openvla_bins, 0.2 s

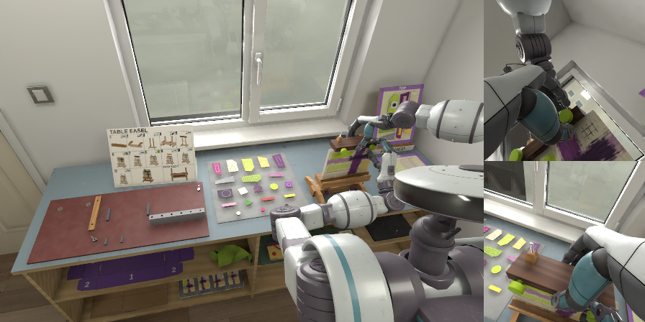R 502 -87 1299, -35 75 56, -23 -65 73, 54, tips 21 14 153, 29 88 154, 6 89 154. L 578 -57 1269, -25 -58 77, -16 81 56, 36, tips 21 -29 153, 34 -86 154, 9 -86 154. Base. Camera 1112, 2 -75 -67

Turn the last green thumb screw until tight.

128 128 128 128 128 128 83 128 128 128 128 128 128 128 128 128 128 128 129 135 140 115 79 128 128 128 128 128 128 128 128 128 128 128 128
